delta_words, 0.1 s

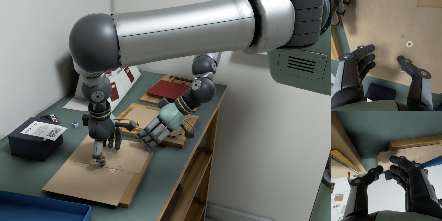R -35 602 974, -72 69 -6, -7 -16 -99, 14, tips 0 -17 145, 23 15 146, 0 15 147, -23 15 147. L -145 612 896, 5 98 21, -22 21 -95, 51, tips 0 34 144, 23 -35 147, 0 -35 146, -23 -35 146. Base. Camera 654, 2 46 89, 100 -5 0

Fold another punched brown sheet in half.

R left 1 tipaway 0 open 1t500500500i500500501m500500500r500500500 L right 1 down 9 away 1 tipaway 1 tipright 1 open 8t500508503i500500500m500500500r500499500 B500500500
